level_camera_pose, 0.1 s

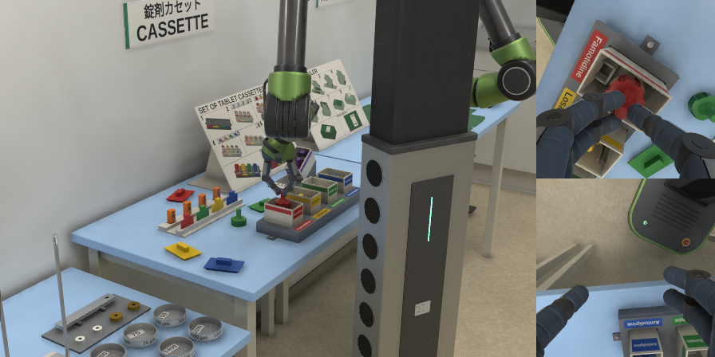R 399 706 2049, -1 100 -1, -55 -1 -84, 68, tips 0 -43 145, 12 42 147, -12 42 147. L 38 736 1899, 9 100 -2, -99 9 9, 3, tips 0 10 145, 12 -10 147, -12 -10 146. Base. Camera 860, 0 35 94, 100 0 0
R600677762499600499445499416068t500500500i500500500m500500500 L510684725509600498401509509003t500500500i500500500m500500500 B500500500

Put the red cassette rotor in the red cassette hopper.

L509691725509600498401509509000t500495498i500505498m500503499
